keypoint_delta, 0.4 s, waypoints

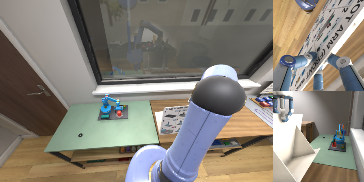R 389 492 389, 0 100 -3, -11 3 99, 0, tips 0 -12 145, 6 2 145, -5 2 146. Base. Camera 1623, 0 66 75, 100 0 0

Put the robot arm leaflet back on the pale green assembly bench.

R339497481501499494501500503t500513493i483491487m518490487 B500500500
